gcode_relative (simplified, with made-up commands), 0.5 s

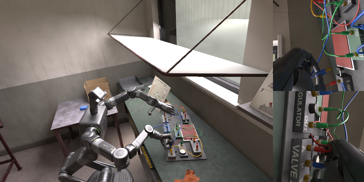R 651 -211 72, 46 -57 -68, 78 63 0, 14, tips 18 27 106, 17 68 108, 6 43 74, -10 39 69, -21 39 60. L 709 70 189, 56 48 -68, -65 76 0, 1, tips 19 -34 106, 19 -56 108, 6 -45 63, -10 -43 56, -22 -42 51. Base. Camera 541 -1183 1025, -8 90 -42, 99 3 -13

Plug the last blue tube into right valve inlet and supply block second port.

T1 G91 G1 X-12.9 Y-2.8 Z22.0 A0.0 B0.0 C0.0 S12.8
T1 M100 (index) 0.3 -1.2 0.0
T1 M100 (ring) -0.8 0.3 -2.5
T2 G91 G1 X-16.4 Y-0.2 Z8.9 A-2.7 B2.4 C3.8 S0.5
